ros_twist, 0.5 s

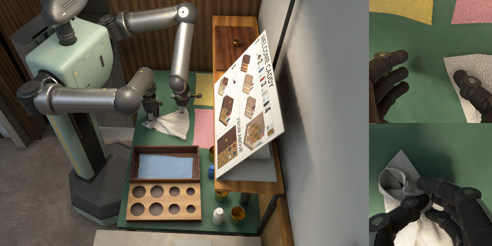R 303 145 837, -6 12 -99, -39 91 14, 0, tips 0 -11 143, 23 -6 142, 0 7 148, -23 -2 144. L 399 289 836, -18 41 -89, 36 -82 -45, 57, tips 0 39 145, 23 -36 146, 0 -36 146, -23 -35 146. Base. Camera 908 -696 2065, -28 55 -78, 89 45 0

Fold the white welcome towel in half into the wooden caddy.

right_twist: {linear: {x: 0.000, y: 0.002, z: 0.000}, angular: {x: 0.00, y: 0.00, z: 0.00}}
right_gripper: {position: 0.000}
right_thumb: {thumb_x: 0.000, thumb_y: 0.000, thumb_z: 0.000}
right_index: {index_x: 0.000, index_y: 0.000, index_z: 0.000}
right_middle: {middle_x: 0.000, middle_y: 0.000, middle_z: 0.000}
right_ring: {ring_x: 0.000, ring_y: 0.000, ring_z: 0.000}
left_twist: {linear: {x: 0.001, y: 0.000, z: 0.021}, angular: {x: 0.00, y: 0.00, z: 0.00}}
left_gripper: {position: 0.057}
left_thumb: {thumb_x: 0.000, thumb_y: 0.002, thumb_z: 0.001}
left_index: {index_x: 0.000, index_y: 0.000, index_z: 0.000}
left_middle: {middle_x: 0.000, middle_y: 0.000, middle_z: 0.000}
left_ring: {ring_x: 0.000, ring_y: -0.002, ring_z: 0.000}
cmd_vel: {linear: {x: 0.000, y: 0.000}, angular: {z: 0.000}}
